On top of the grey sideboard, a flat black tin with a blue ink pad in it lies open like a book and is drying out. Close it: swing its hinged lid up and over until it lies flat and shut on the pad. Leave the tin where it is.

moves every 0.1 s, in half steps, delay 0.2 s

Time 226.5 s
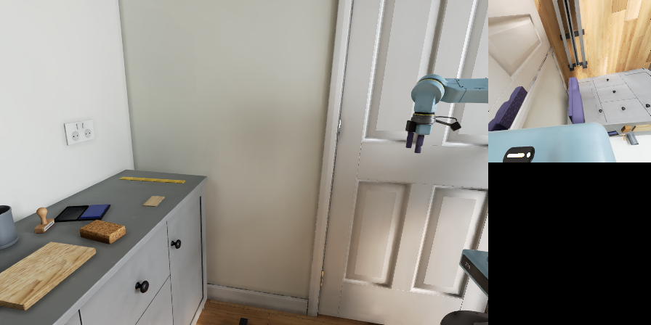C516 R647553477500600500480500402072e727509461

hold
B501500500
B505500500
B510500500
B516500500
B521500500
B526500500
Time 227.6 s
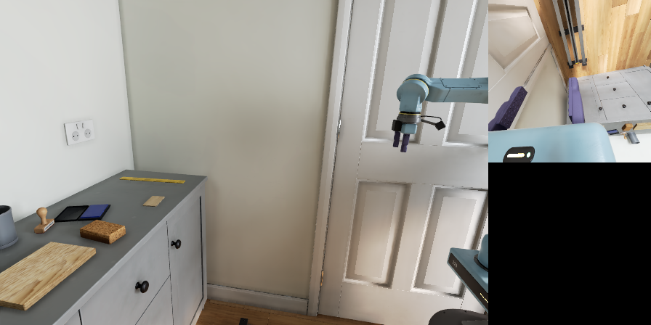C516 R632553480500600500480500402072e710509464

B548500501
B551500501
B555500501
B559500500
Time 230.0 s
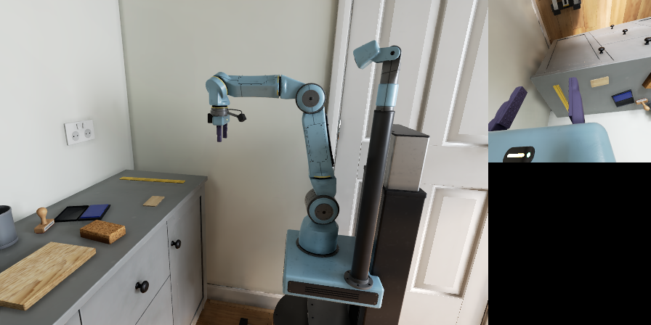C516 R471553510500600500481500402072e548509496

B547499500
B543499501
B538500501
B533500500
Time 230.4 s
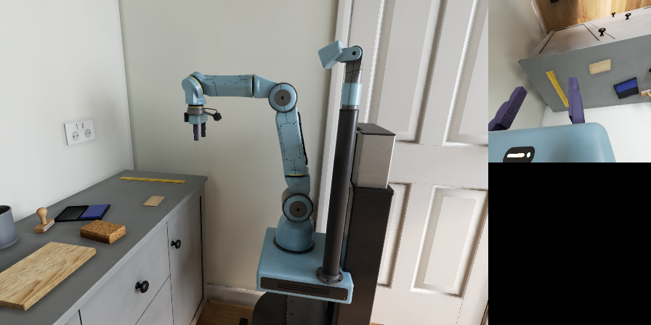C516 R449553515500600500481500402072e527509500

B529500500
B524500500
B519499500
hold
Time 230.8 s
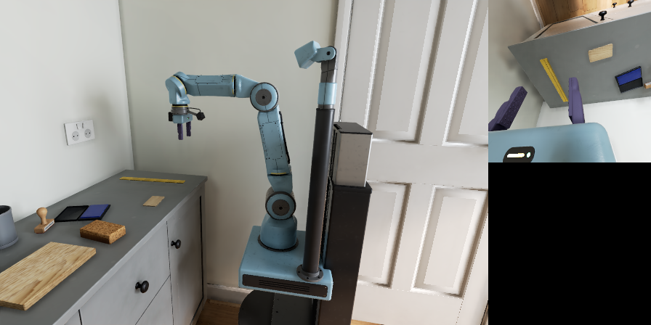C516 R436553517500600500481500402072e515509503

hold
hold
hold
hold
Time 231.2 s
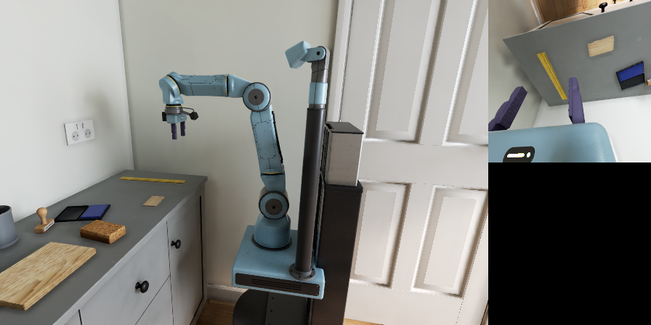C516 R432553518500600500481500402072e512509503

hold
R500498500
R500488500e500490500
R500476500e500474500
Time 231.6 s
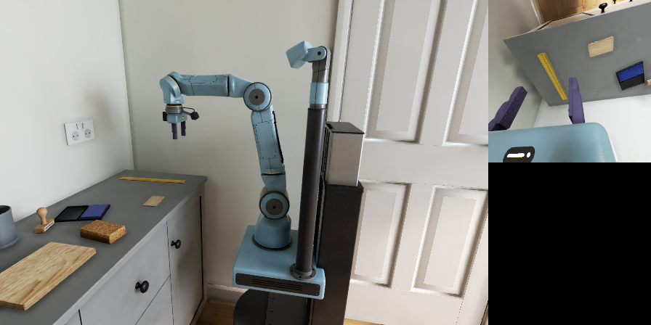C516 R433553518500600500481500402072e513509503

R500464500e500462500
R500454500e500458500
R500448500e498458501
R500450500e498458501
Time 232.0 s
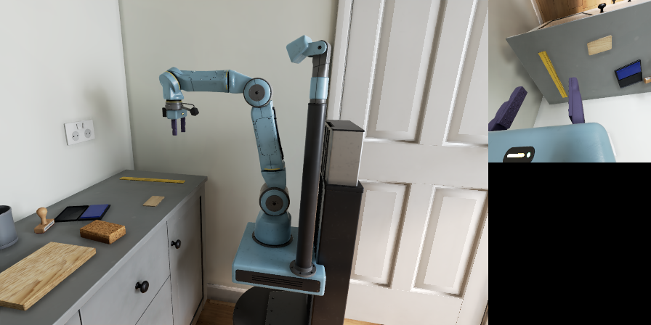C516 R432546518500600500481500402072e512502503

R500458500e500460500
R500460500e500460500
R501462502e500460500
R501462502e500460500
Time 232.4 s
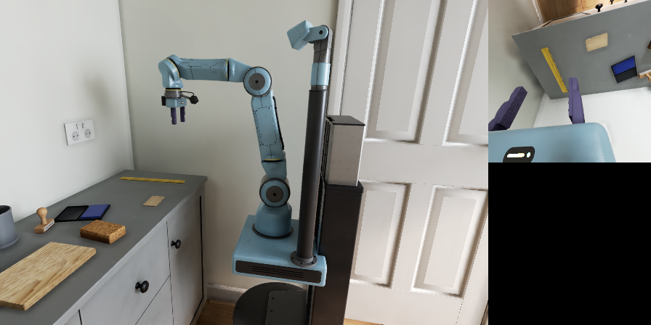C516 R432536518500600500481500402072e512493503

R500460500e500460500
R499460498e500460500
R500460500e500460500
R500462500e500460500
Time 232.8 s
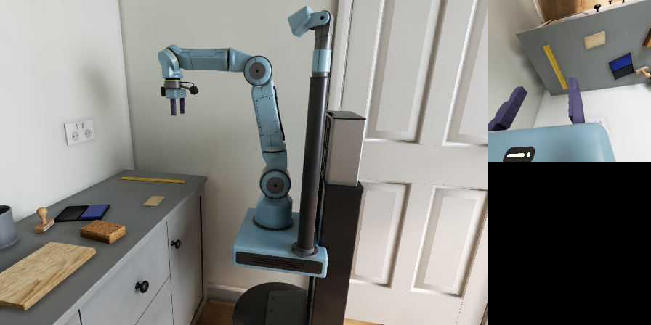C516 R432527518500600500481500402072e512484503

R500460500e500460500
R500462500e500460500
R500468500e502458499
R500482500e502468499
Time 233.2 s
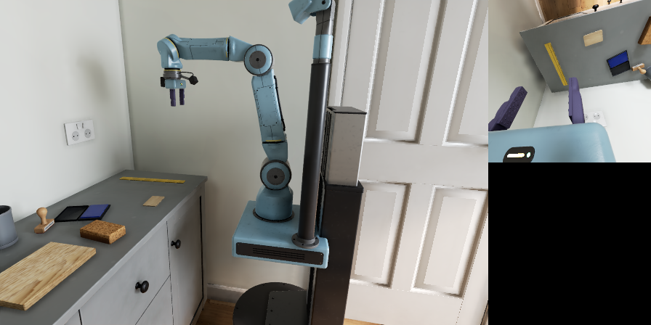C516 R432520518500600500481500402072e512478503

R500494500
hold
hold
hold
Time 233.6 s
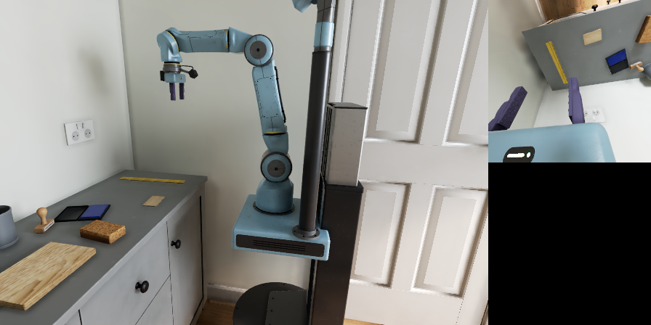C516 R432515518500600500481500402072e513471503

hold
R487516498491520493496
R471534494480542486490
R448558482471560475500
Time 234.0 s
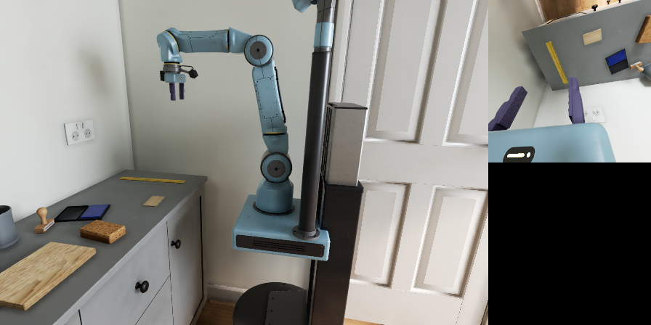C516 R432515518501600500480500402072e511472504

R436574466467570468493
R428582457470576462500
R428580457474576460493
R426578458481578460500
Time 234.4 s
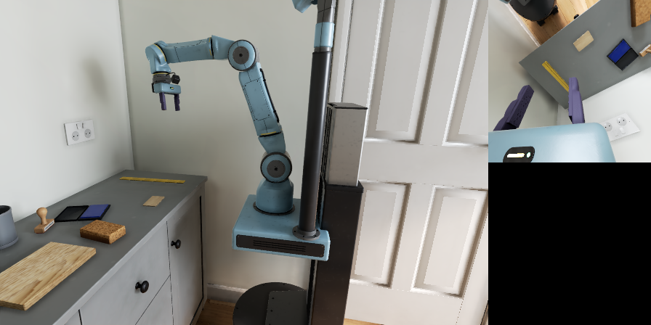C516 R421529513514596475436490424055e490478507

R422580458487578459493
R424576459494572462500
R427574462499572463493
R428574464507570468500
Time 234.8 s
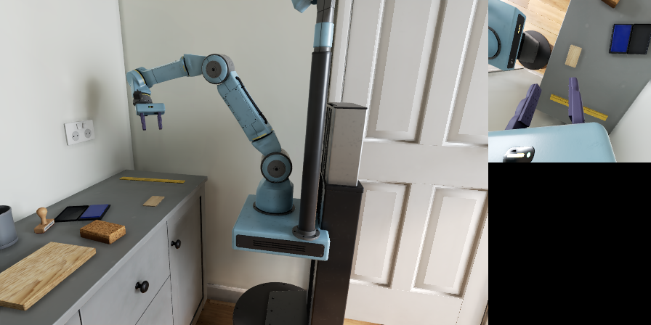C516 R406544505521587455406505466043e474487507

R428572464513566471493
R428572464517564474500
R429572466520562479493
R432570468523560484500
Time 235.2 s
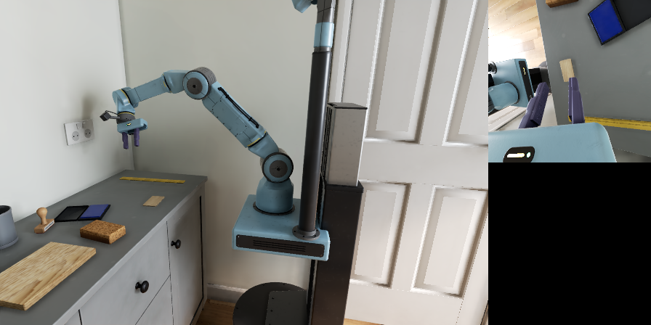C516 R390560497516584448406530518029e459500501

R431570466527560486495
R432568468528558493500
R433568470531556498500
R433568470533554501500
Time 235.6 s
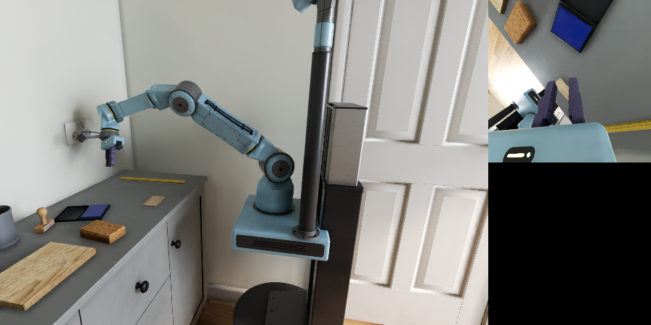C516 R374578489506591459434534567018e447516486

R435566469532550507500
R443560471529546511500
R454548476526538513500
R465532484521528511500
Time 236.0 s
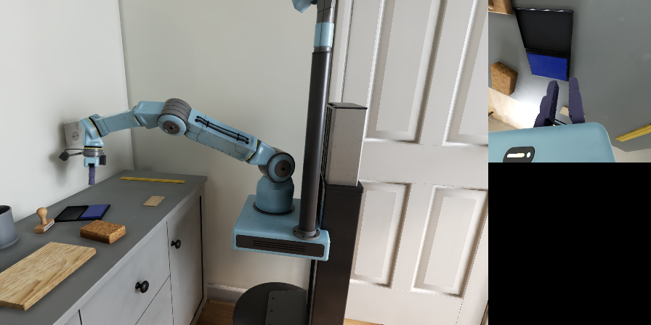C516 R361591484495598479462518591018e442528476

R476518491514518508500
R488506495508510505500
hold
hold
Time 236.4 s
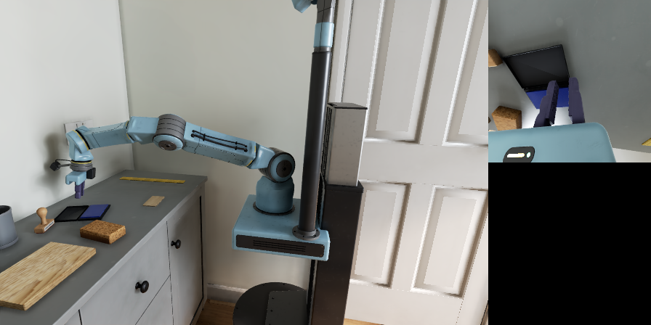C516 R353599480485599497484501599018e440538468

hold
R500516500500498500500e500510493
R500534500500496500500e498520489
R499538498e498520492
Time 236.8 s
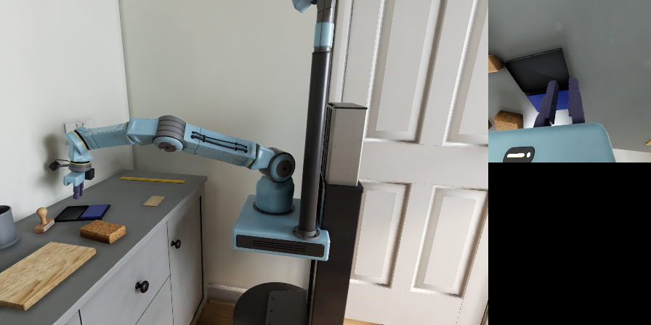C516 R353599480485599497485500599018e441538468

R499530498e498514497
R500524500
R500518500
R500512500
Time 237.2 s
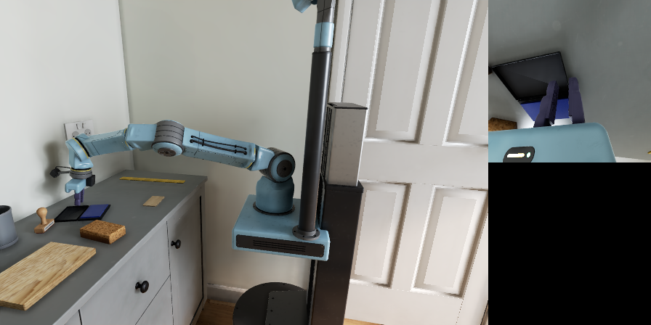C516 R353606480485599497483500599018e440543466

R500508500
R500508500
hold
R500508500
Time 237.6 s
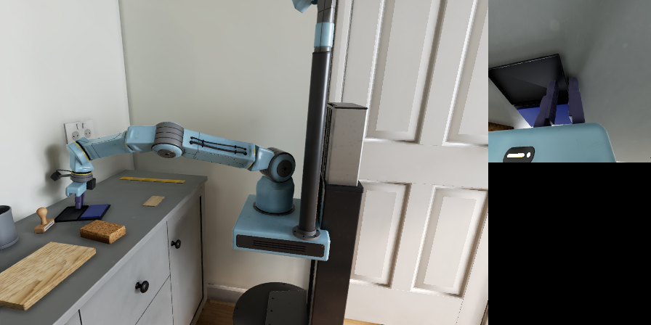C516 R353608480485599497483500599018e439543466

hold
R500508500500500500495
R501504495
R502500492503500501483
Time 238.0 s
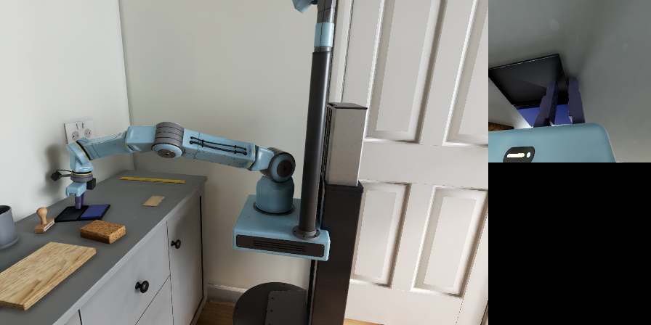C516 R353608480485599497483501599018e439543467

R501500495
hold
R500500500500500500500
R498500501499500503500
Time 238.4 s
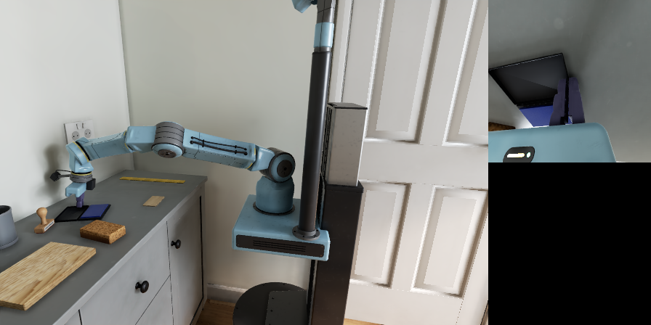C516 R353608479484599498483500599002e440543465

R498496501496500514500
R499492498493500527500
R501488497493500535500
R502488499494500536500
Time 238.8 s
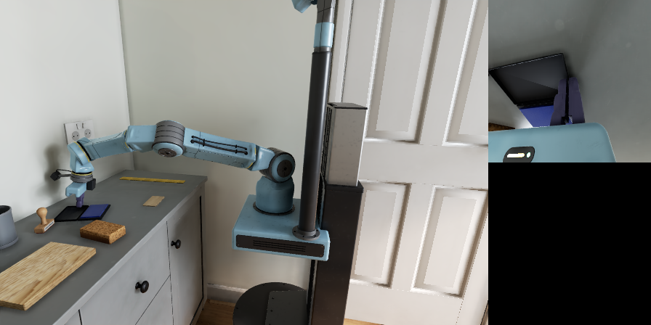C516 R353607479480598496483500599002e441540464

R502488499494500536500
R503488501494500536500
R503488501494500534500
R501490502493500532500
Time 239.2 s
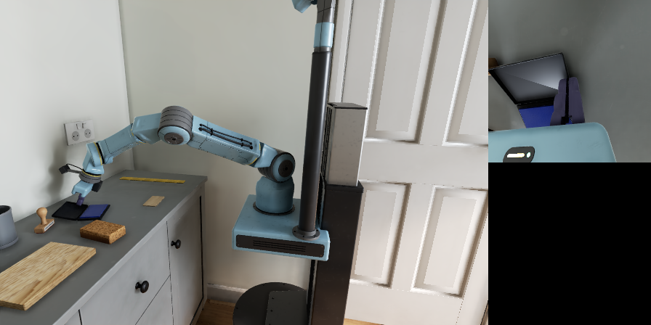C516 R353605478452587491483500599002e450526460

R501492502494500529500
R503494501495500524500
R504494500496500521500
R504494500495500524500
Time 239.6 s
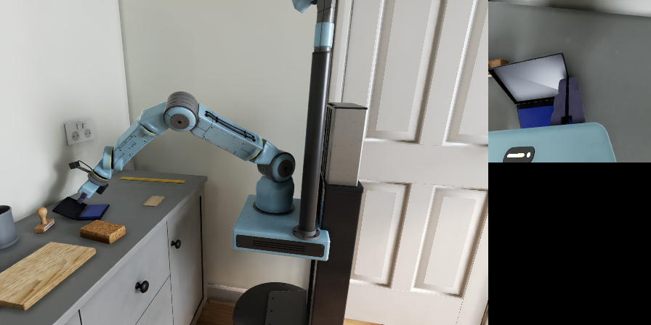C516 R354603479434574489483500599002e452518465

R503494501495500526500
R502496499495500526500
R503496501496500528500
R505496501495500531500
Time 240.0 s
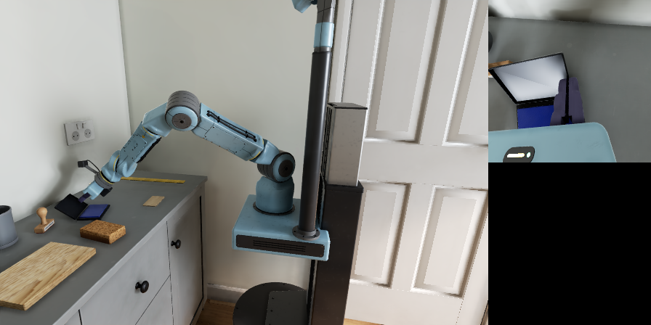C516 R355602479422561486483500599002e453521458

R505496501494500534500
R505498501494500534500e500556453
R505498501496500528500
R503498501497500515500
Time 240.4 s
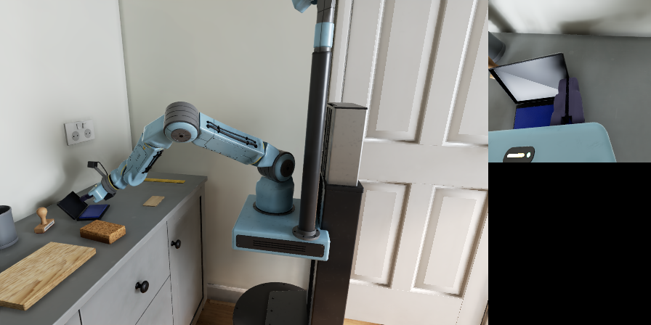C516 R356601479412544484483500599002e454528451

R500500500
hold
hold
hold
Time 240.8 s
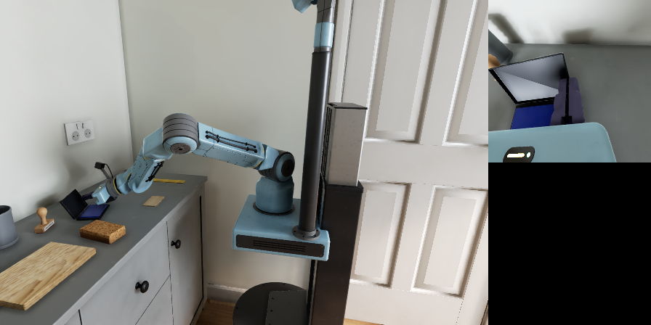C516 R357601479407532484483500599002e454534446

R500500500500500500510
R500500500500500500508
hold
hold
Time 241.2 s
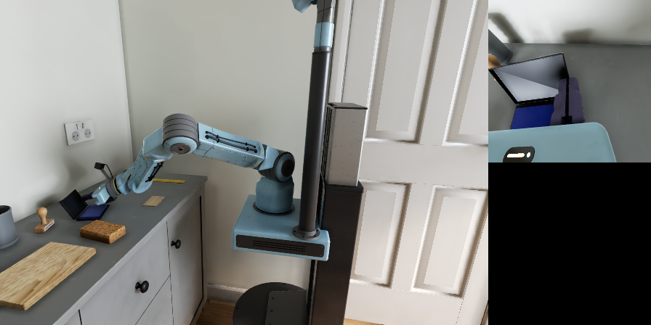C516 R357601479407532484483500599002e454534446

hold
hold
hold
hold
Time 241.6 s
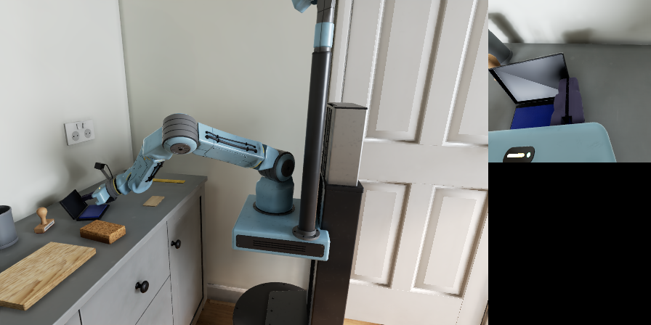C516 R357601479407532484483500599010e454534446

R503498501501500497500
R510480501503500485500
R516462500504500472500
R507452484505500465500
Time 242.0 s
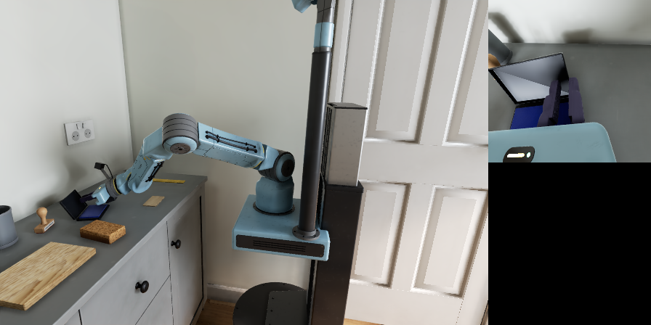C516 R357601479407533484483500599014e454534446

R491454466506500464500
R484462465506500471500
R483476475506500478500
R483486480504500484500
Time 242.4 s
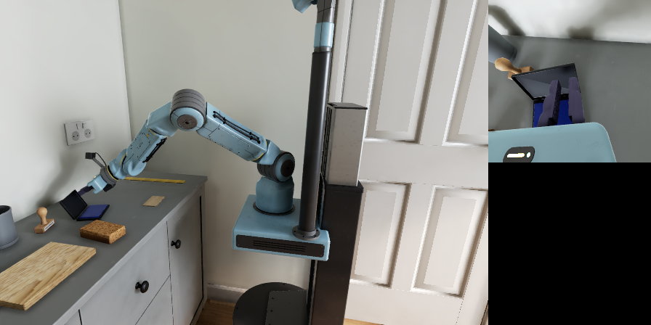C516 R357591474419557486483500599014e460513458

R487488482503500485500
R489490481501500486500
R487496487500498488500
R488504488502498487500e489512502
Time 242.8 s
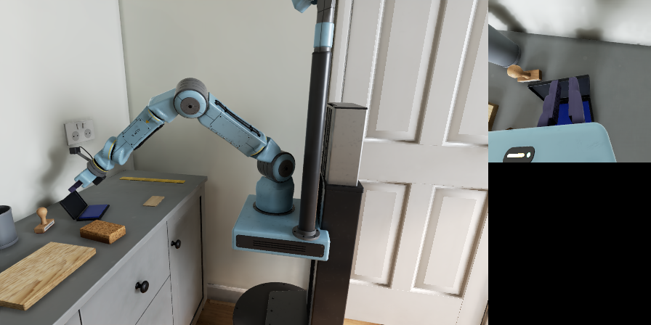C516 R354588470426567488483500599014e458508467

R489508493503500485500e488520488
R490510492503502485500e489526477
R489512490503502485500e488534468
R485518490506500478500
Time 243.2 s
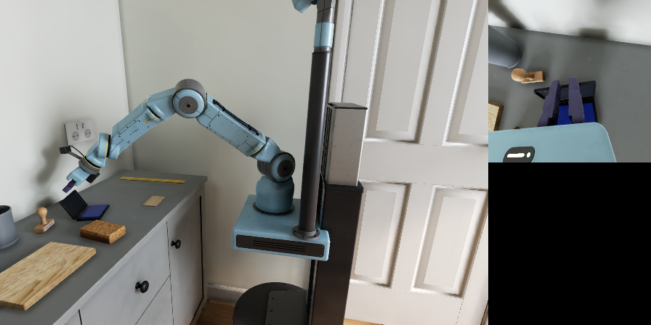C516 R351588468433573488483500598014e456512466

R481528488507498468500
R483536491507500465500
R487536498507500465500
R497534499506500464500
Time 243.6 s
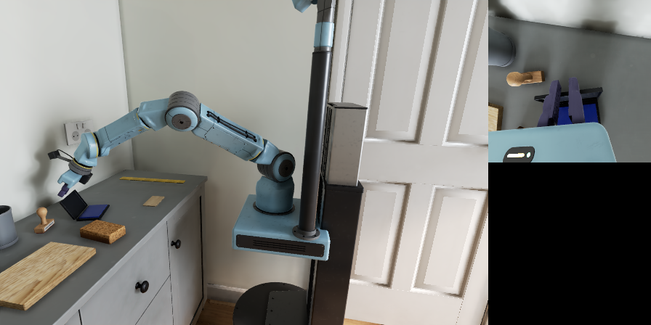C516 R348592465446583490482500598014e452522460

R505528501506500464500
R518508503505500474500
R529488506503500485500
R537472504502500487500
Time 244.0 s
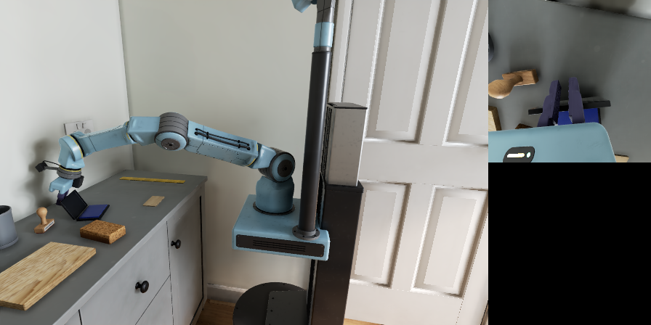C516 R347599465472596495483500598014e442538464

R536470506503500485500
R537476508505500481500
R539478507504500479500
R544492507503500477500
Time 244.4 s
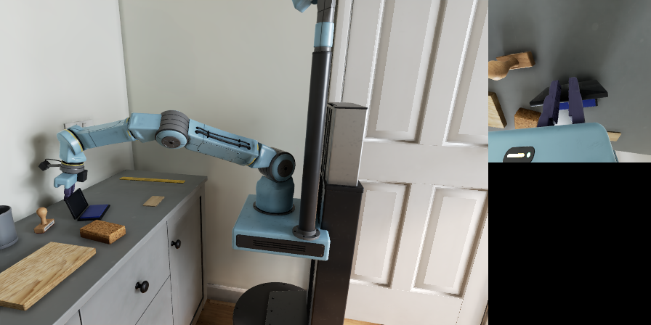C516 R355594467483598497483500598014e445532463

R547508509503500477500
R547516509503500485500
R546522508
R541526506
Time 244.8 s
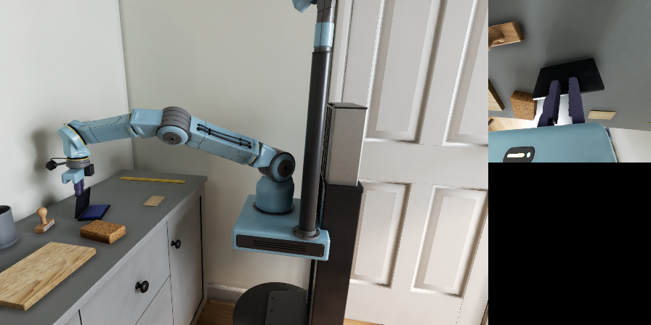C516 R364593468498600499483500598014e447529462

R534532506
R526534505
R518532503
R513526502
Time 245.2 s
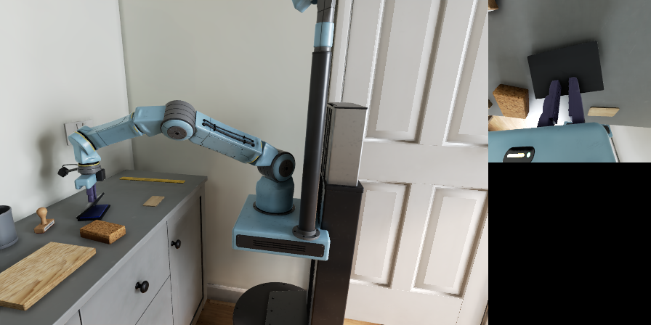C516 R372598470499600500483500599014e450526458

R508522502
R504514500
R500510500
R500506500
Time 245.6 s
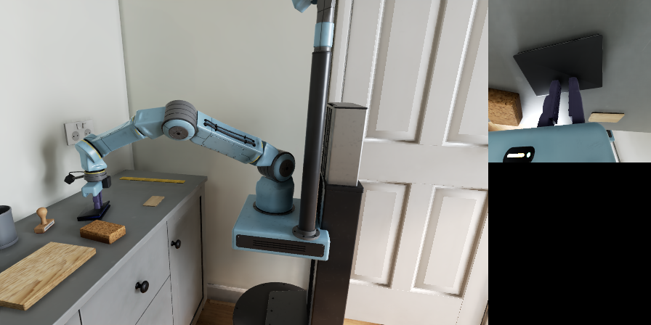C516 R375604470499600500483500599014e451526456

R500504500
R500504500
R500506500
hold
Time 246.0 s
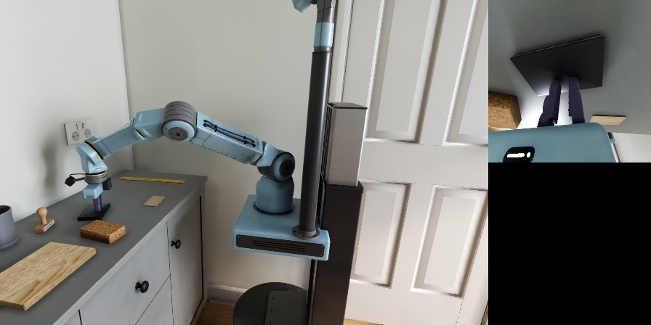C516 R375606470499600500483500599014e451527456

hold
R500484500499500503517
R500458500500500507540
R503426501499500514540
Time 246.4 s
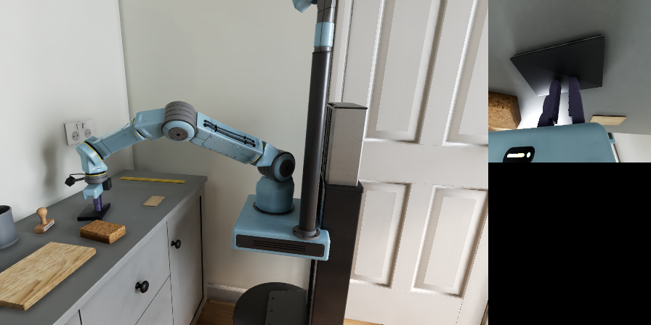C516 R375606470499600500483500599014e451527456

R505410501497500518540
R511414503496500516535
R514428504496500514500
R515446503
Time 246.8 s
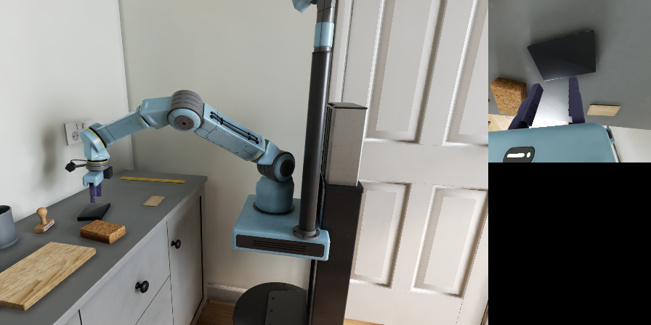C516 R376592470490599499483500599051e458517456

R515462503500500504500
R508484502
R503494501
hold
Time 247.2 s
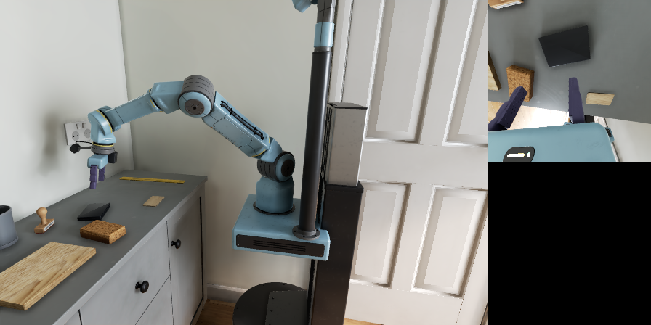C516 R379580471483598497483500598072e465507457

hold
hold
hold
hold
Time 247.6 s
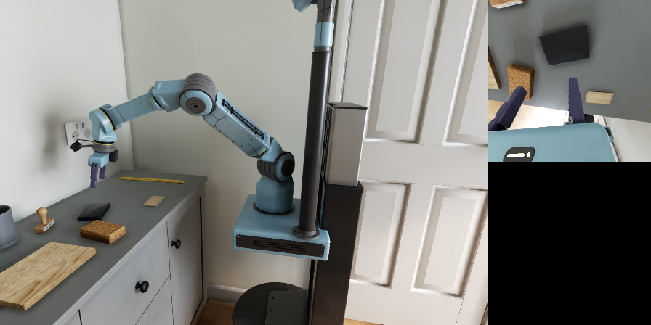C516 R380579471483598497483500598072e466507457

hold
hold
hold
hold
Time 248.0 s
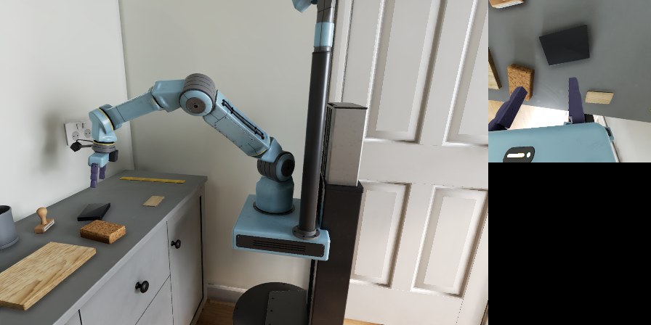C516 R379579471483598497483500598072e466507457

hold
hold
hold
hold
